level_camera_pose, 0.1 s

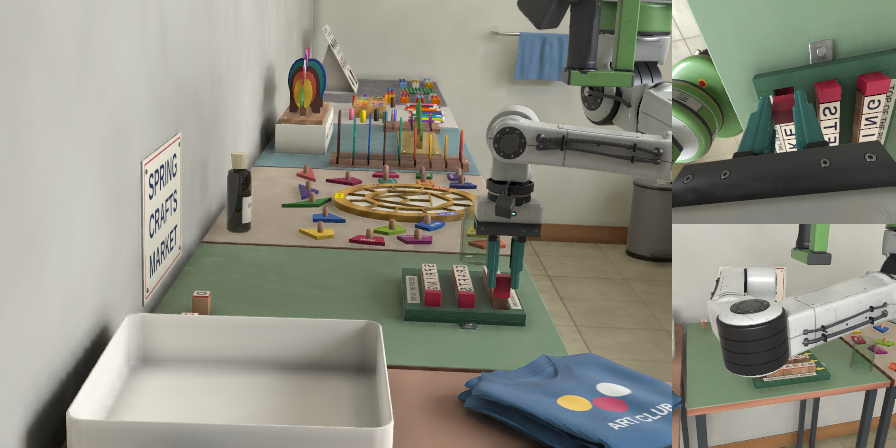R 268 441 1496, 0 100 0, -100 0 4, 24. Base. Camera 508, 1 24 97, 100 -3 0
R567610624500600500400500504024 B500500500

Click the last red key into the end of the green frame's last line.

R567613624500600500400500504000
